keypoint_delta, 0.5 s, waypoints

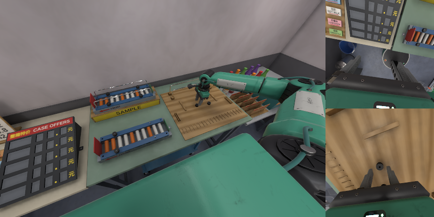R 262 580 553, 0 100 0, -21 0 98, 41. L -494 303 45, 0 100 0, 93 0 38, 110. Base. Head -22 50. Camera 1476, 0 77 64, 100 0 0

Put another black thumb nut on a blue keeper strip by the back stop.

R500534500500500500500500500 L500500500 B500500500 E500500
